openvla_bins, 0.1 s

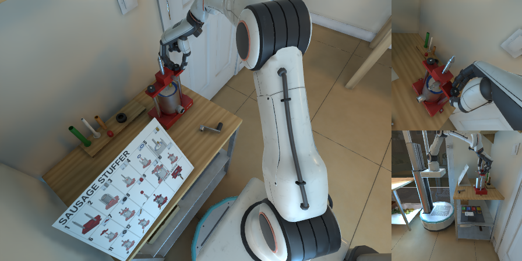R -76 -275 881, 5 59 81, -97 -18 19, 30, tips 21 47 177, 34 98 178, 9 97 177, -14 58 94, -30 55 85. Base. Camera 1614, -5 -51 -86

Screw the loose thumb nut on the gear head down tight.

128 128 128 128 128 128 48 128 129 128 128 128 128 128 128 128 128 128 128 128 128 128 128 128 128
